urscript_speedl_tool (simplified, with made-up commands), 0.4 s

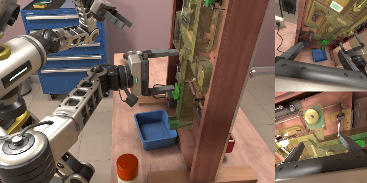R 96 322 577, 98 -2 20, 1 100 4, 110. L -47 268 831, 81 50 -32, -20 -28 -94, 110. Camera 660, 0 56 83, 100 0 0

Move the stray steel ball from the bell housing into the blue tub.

right: speedl(in_tool([0.047, 0.041, 0.004, -0.11, 0.25, -0.08]), a=5)
right: rq_move(0)
left: speedl(in_tool([0.000, 0.000, 0.000, 0.00, 0.00, 0.00]), a=5)
left: rq_move(0)
